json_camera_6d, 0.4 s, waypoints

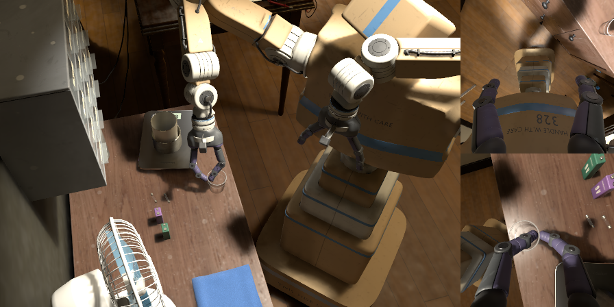R -59 62 1306, 7 89 45, -100 4 7, 0, tips 0 -7 146, 0 10 146. L 235 -2 1125, 0 59 81, -86 -41 30, 126, tips 0 75 146, 0 -74 147. Camera 1148, 0 -59 -81
{"right": {"position": [-0.059, 0.062, 1.306], "rotation": [-0.050, 0.450, -0.891, -0.997, 0.036, 0.074], "gripper": 0.000, "thumb": [0.000, -0.007, 0.146], "index": [0.000, 0.010, 0.146]}, "left": {"position": [0.235, -0.002, 1.125], "rotation": [-0.510, 0.694, -0.508, -0.860, -0.411, 0.303], "gripper": 0.126, "thumb": [0.000, 0.075, 0.146], "index": [0.000, -0.074, 0.147]}}

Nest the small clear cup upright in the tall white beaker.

{"right": {"position": [-0.059, 0.016, 1.245], "rotation": [-0.181, 0.434, -0.882, -0.981, -0.019, 0.192], "gripper": 0.000, "thumb": [0.000, -0.002, 0.144], "index": [0.000, 0.004, 0.145]}, "left": {"position": [0.235, -0.003, 1.125], "rotation": [-0.510, 0.693, -0.510, -0.860, -0.411, 0.302], "gripper": 0.126, "thumb": [0.000, 0.075, 0.146], "index": [0.000, -0.074, 0.147]}}
